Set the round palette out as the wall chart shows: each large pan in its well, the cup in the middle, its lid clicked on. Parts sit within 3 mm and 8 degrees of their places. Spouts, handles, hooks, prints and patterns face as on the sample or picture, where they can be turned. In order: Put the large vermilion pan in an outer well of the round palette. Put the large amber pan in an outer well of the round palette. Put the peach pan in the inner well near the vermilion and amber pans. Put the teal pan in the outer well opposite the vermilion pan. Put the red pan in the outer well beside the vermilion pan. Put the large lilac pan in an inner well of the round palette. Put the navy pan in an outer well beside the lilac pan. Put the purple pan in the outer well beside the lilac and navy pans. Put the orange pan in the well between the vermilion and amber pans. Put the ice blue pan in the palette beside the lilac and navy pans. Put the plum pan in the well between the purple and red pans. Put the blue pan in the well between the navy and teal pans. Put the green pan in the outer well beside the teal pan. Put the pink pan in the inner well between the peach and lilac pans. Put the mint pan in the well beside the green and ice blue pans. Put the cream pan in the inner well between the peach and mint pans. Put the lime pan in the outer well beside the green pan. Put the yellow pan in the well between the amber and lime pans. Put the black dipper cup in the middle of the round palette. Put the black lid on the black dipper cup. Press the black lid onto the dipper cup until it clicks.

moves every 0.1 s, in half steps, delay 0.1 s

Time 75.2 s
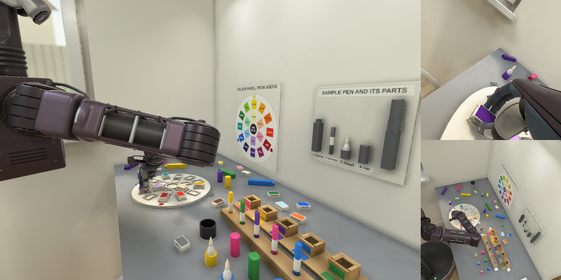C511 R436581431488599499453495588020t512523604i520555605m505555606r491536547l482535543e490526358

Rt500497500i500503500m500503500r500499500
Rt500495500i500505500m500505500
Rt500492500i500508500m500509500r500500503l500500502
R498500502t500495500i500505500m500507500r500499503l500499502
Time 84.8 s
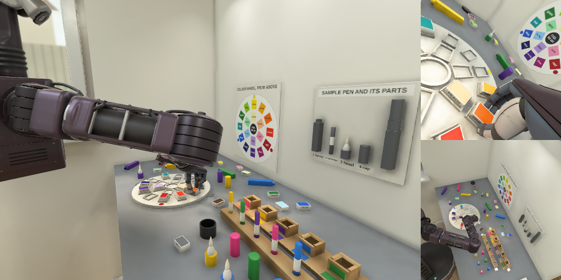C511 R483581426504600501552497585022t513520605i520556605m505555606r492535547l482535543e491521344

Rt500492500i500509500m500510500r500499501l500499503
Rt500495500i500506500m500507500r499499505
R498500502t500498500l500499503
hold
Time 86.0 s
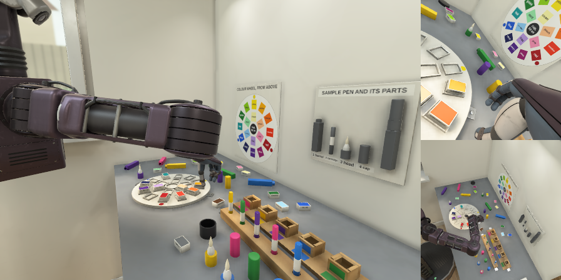C511 R500572421500600503564498577036t513515605i520563605m505564606r492534555l482532550e490515335

R608496466505532509500e494490475
R606498466507532507500e497490488
R604500466508530505500
R606500466508530505500
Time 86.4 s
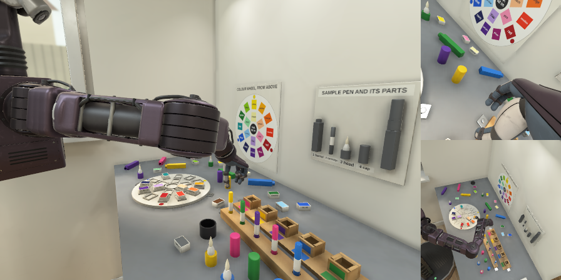C511 R519571415496600507578499563036t513515605i520563605m505564606r492534555l482532550e489514332

R604500466508530505500
R604500468508530505500
R600502467508528505500
R595506469506528505500
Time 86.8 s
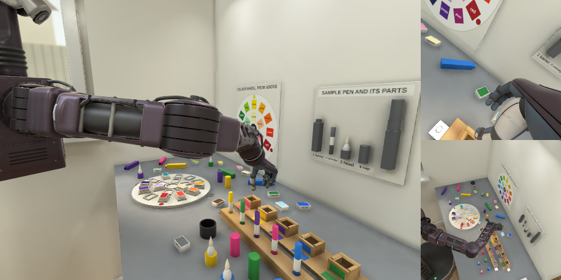C511 R542572408493599514590500544036t513515605i520564605m505564606r492534555l482532550e490514334

R579512475506524503500
R550520485504518500500
R523518492502510500500
R506508497
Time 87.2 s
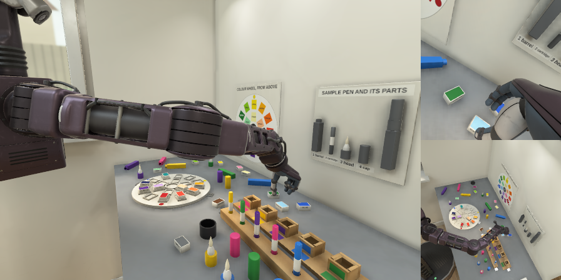C511 R554575404493598518595501532036t513515605i520564605m505564606r492534555l482532550e491517339

hold
hold
R496510502
R494520501500500498500
R494530501e500506504
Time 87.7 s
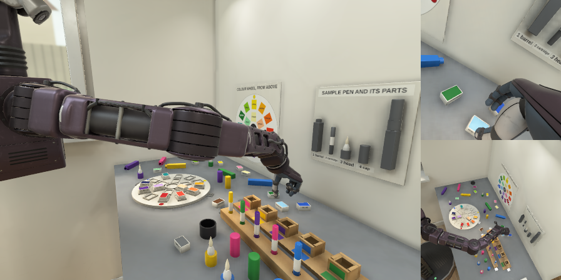C511 R554577404494598518595500532036t513515605i520564605m505564606r492534555l482532550e491518340

R496530500e501506508
R496526500
R496524500t500506500i500495500m500494500
R498516502
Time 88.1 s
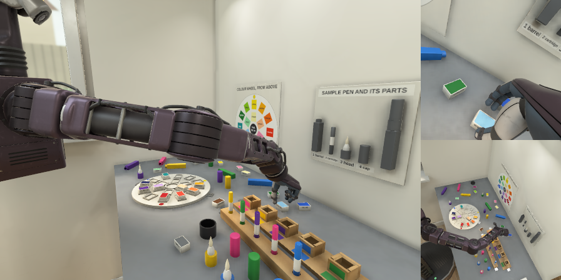C511 R554582404494598518595500532036t513515605i520563605m505564606r492534555l482532550e491519341

R498510502m500494500
R498502500t500505500i500495500m500494500
Rt500505500m500494500
Rt500505500i500495500m500494500
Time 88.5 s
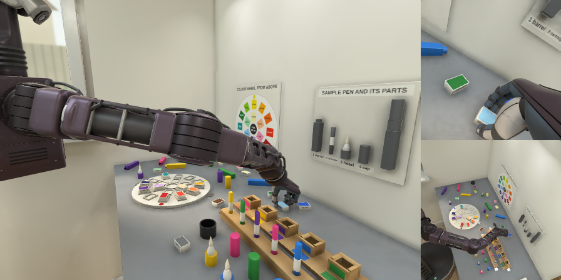C511 R554585404494598518595500532023t513521605i520557605m505556606r492534555l482532550e491520341

Rt500501499i500499500m500498499
Rt500507498i500498499m500496498
R496490500t501514496i499496499m500494497r500500498l500500498
R496474500t501517495i499494498m499492497l501500498
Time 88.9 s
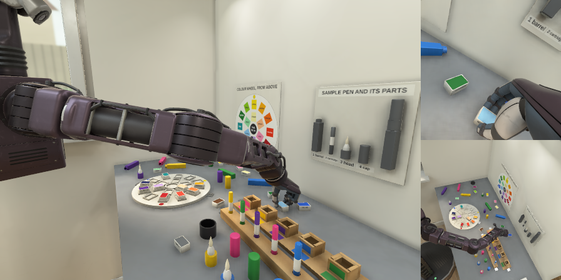C511 R554584404494598518595500532021t513522605i520555605m506555606r492534555l482532550e491520341

R485450507500498500500r500500497
R464428517500494500500i499493498l501501498
R437426526500488500500m500491496r500500498
R412444536500484500500r500500498l500500498
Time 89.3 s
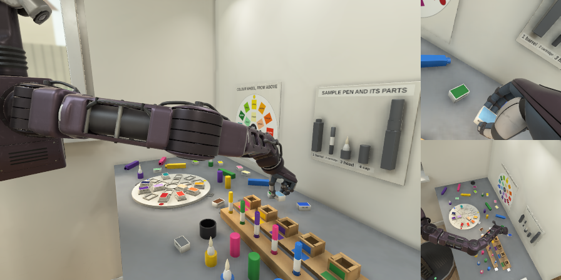C511 R550574406494598518594500534019t513523604i519556605m505555606r492533552l483533547e491516338

R395470544500482500500
R389486550500480500500m500492497r500500498l500500498
R385498549500480502500e500494498
R385500549500480502500r500500498l500501498
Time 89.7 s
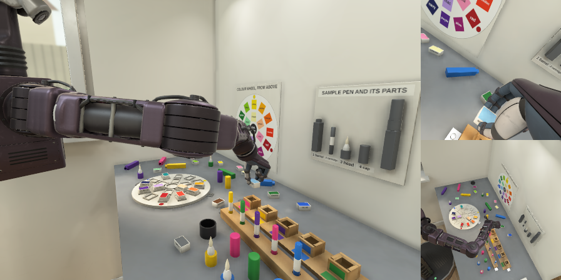C511 R527569416492598517588499547019t513523604i519555605m506554606r492533550l482533545e490513333

R387500550500480502500
R385498549500480500500
R385498549502480500500r500501499l500501499
R387500550502482502500
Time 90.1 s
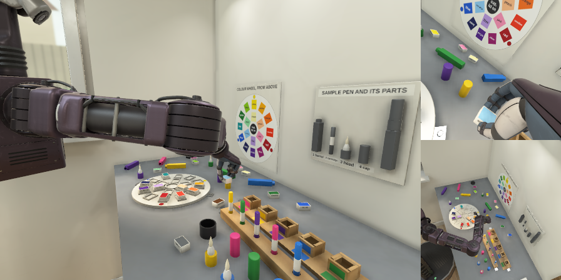C511 R508568424490598516582499557019t513523604i519555605m506554606r492533549l482534544e490514336

R387500550500480502500e508508547
R387498550500480500500e507508557
R387498550500480500500t500515496r500501499e506506563
R387500550500482502500
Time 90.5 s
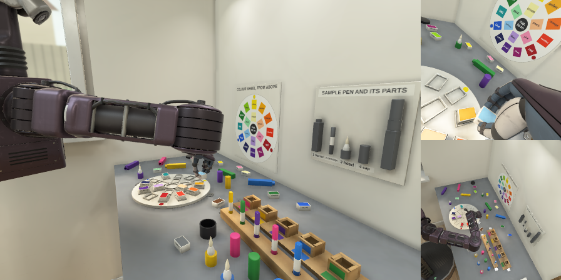C511 R486568434488598515574499567019t513523604i519555605m506554606r492534548l482535543e492516345

R387500550500482502500
R387504550500480500500
R389512548500480500500r499501500
R395522546500482500500e482522589
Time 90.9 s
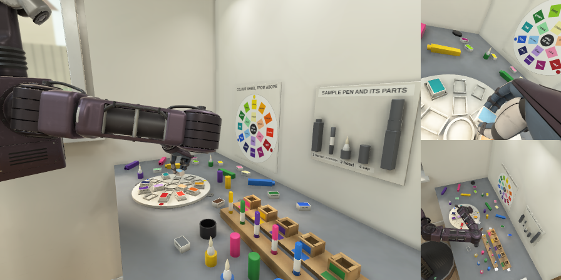C511 R464569443486598513565500576019t513523604i519555605m506554606r492535547l482535543e492519360

R414532536500484500500e483508575
R444536523500488500500e487502549
R473528509
R490514503500496500500
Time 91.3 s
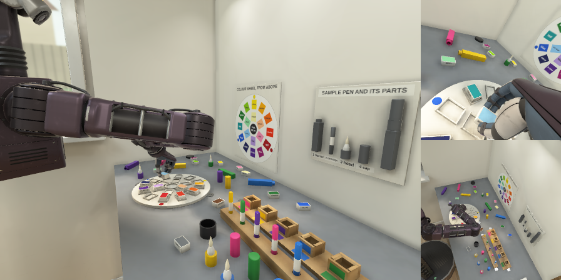C511 R449576450484598511557500582019t513523604i519555605m506554606r491536547l482535543e488522376

R496504500500498500500
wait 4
R500500500
hold
hold
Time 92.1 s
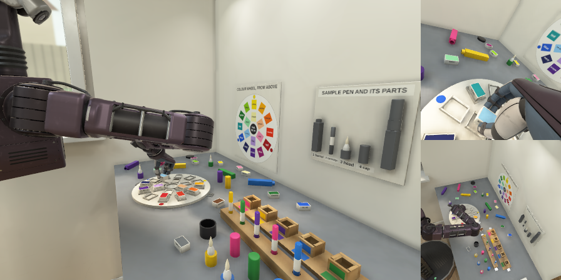C511 R449576450484598511556500583019t513523604i519555605m506554606r491536547l482535543e488523376

hold
R496502500
R494504499498498498500
R492508501
R494510501498496498500
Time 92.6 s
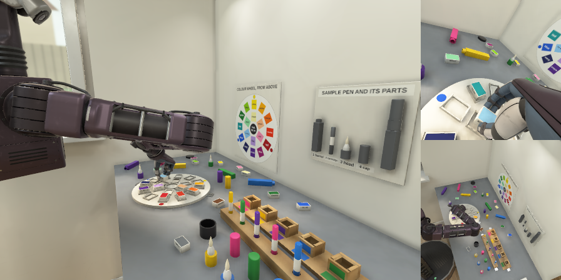C511 R448577450485598510556500583019t513523604i519555605m506554606r491536547l482535543e488523376

R496512502498498500500
R498512500
R498512500
R498510500
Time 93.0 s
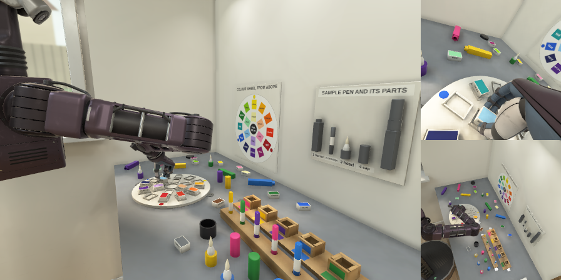C511 R448580450485598509555501584019t513523604i519555605m506554606r491536547l482535543e487525377

R496508500
R496506500t501512497i500495499m499493498
R498504500t500504499i500498499m500498499
R498504500t500499500i500501500m500501500
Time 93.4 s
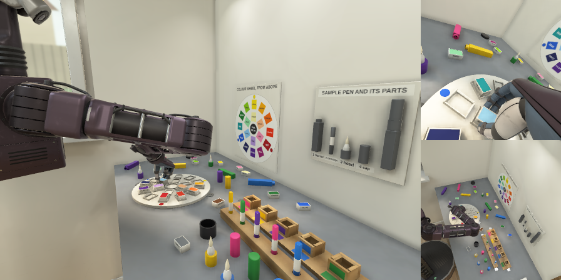C511 R448581450485598509555501584020t513523605i520555605m505555606r491536547l482535543e487525377

Rt500497500i500503500m500503500
Rt500495500i500505500m500506500
Rt500492500i500508500m500511500r500500501l500500502
Rt500495500i500505500m500511501r500498505l500499503
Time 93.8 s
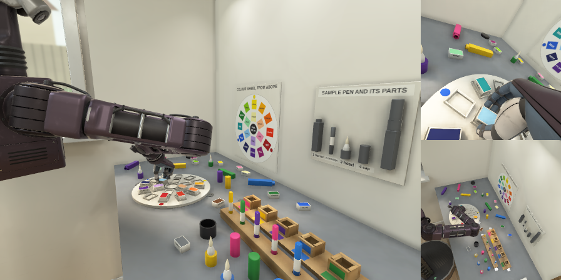C511 R448581450485598509555501584027t513519605i520559605m506557604r491536547l482535543e487526377

Rm500506500r500499504l501498505
Rm499500500l500499503
R498492500m500498500r500500502l500500503
R498482500
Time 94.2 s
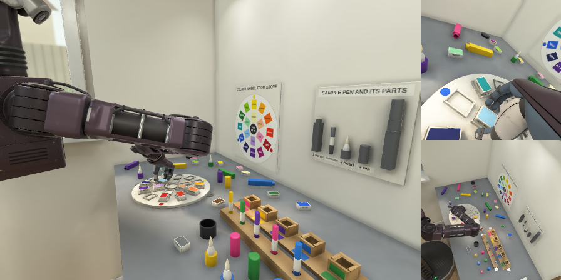C511 R448582450485598509555501584037t513515605i520563605m505565605r491535552l482533547e487526377

R498464500r500500502
R498440500r500500502e510456501
R498422500l501500501e509426509
R498416500e507406511
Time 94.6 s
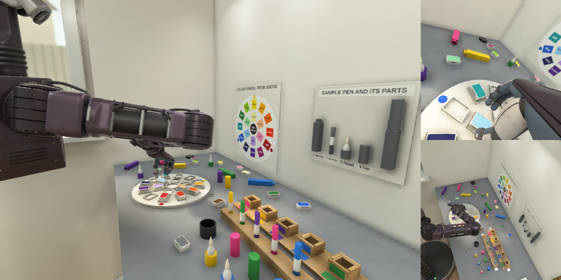C511 R448571450485598509555501584036t513515605i520563605m506564605r491534554l482534549e489518377

R498428502r500500501e505416507
R498448500l500499501
R498470500
hold
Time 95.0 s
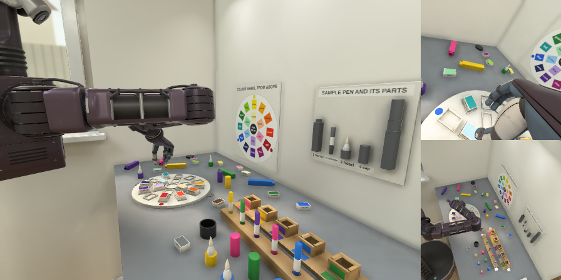C511 R448560450485598509555501583036t513515605i520563605m506564605r491534555l482533550e489506378

hold
hold
B504500500
B514500500
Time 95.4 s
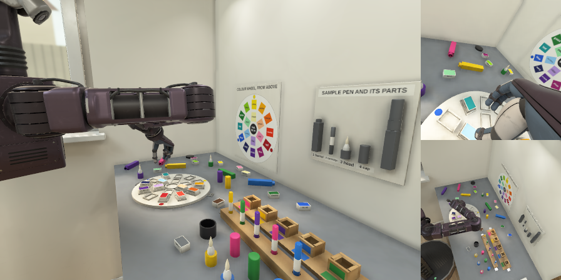C511 R448560450485598509555501584036t513515605i520563605m506564605r491534555l482533550e489506378

B529500500
B543500501
B552499501
B556499501
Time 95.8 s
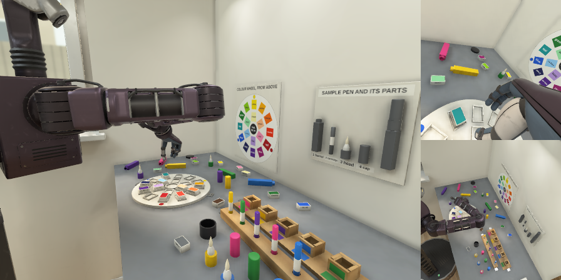C511 R457560460485598509555501584036t513515605i520563605m506564605r491534555l482533550e496506386

B552499500
B545499500
B533499500
B519500501
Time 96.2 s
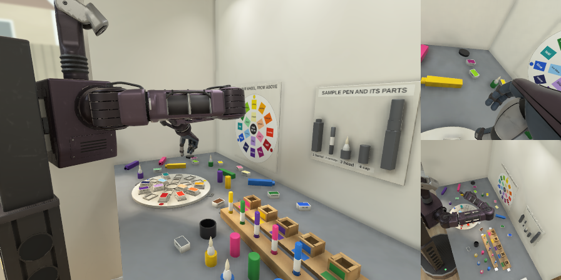C511 R472560477484598509555501584036t513515605i520563605m506564605r491534555l482533550e513506405

hold
hold
hold
hold
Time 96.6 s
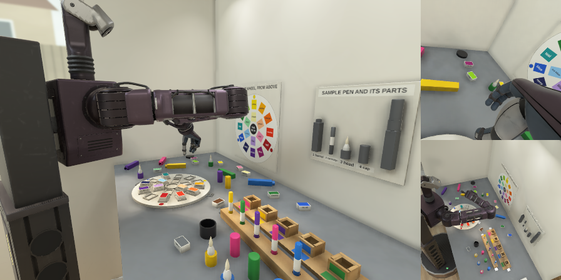C511 R472560478485598509555501584036t513515605i520563605m506564605r491534555l482533550e514506407

hold
hold
hold
hold
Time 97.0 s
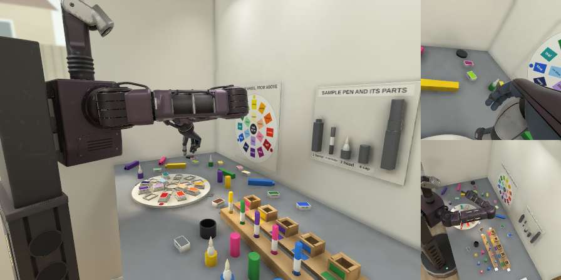C511 R473560478485598509555501584036t513515605i520563605m506564605r491534555l482533550e514506407

R498500516500504500500e495486516
R499500536502510502500t500496500i500504500m500504500e487482533
R499498570504520502500e476486558
R499500596504528504500t500497500e465488577
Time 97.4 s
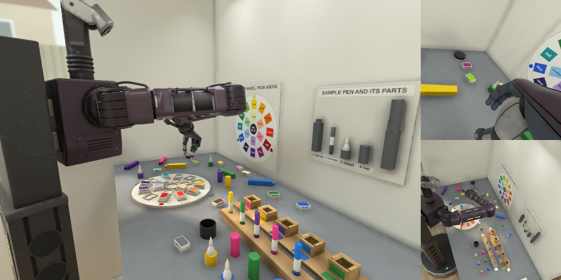C511 R473560483484598510558501581040t513513605i520565605m506566605r491534555l482533550e513504410

R499498614506532505500e449488594
R499502620508536505500e441496595
R499506620508536505500
R499512618508536505500
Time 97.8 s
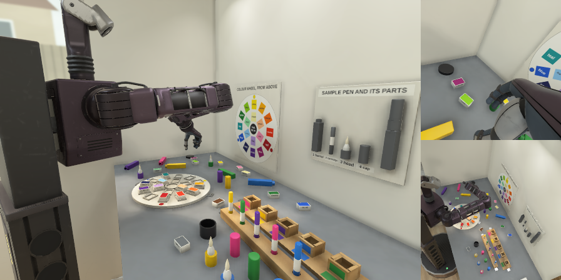C511 R473561508484597518577501564044t512511605i520567605m506568605r491534555l482533550e501503431

R499520618508536503500
R499530616510536503500
R498544610510534503500e399576571
R497556592508532501500e390582560
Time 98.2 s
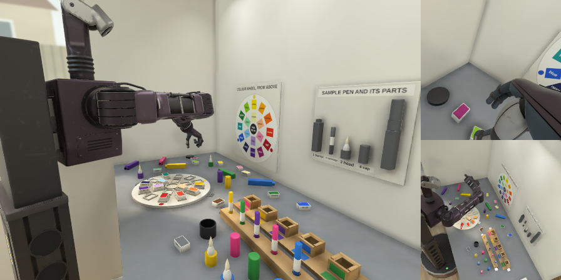C511 R474566532486595526589501545044t512511605i520567605m506568605r491534555l482533550e484513447

R499558558506526501500
R497546530506518499500
R499526510504510498500
hold
